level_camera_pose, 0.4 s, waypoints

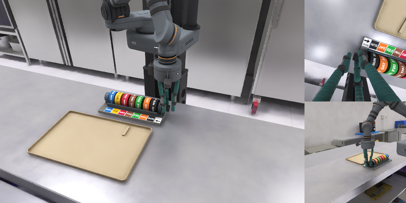R 47 542 740, 2 100 -1, -77 1 -64, 26. Base. Camera 592, -2 57 82, 100 3 0
R512636435502600499423501436026 B500500500

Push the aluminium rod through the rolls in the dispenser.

R512636436502600499423501436041
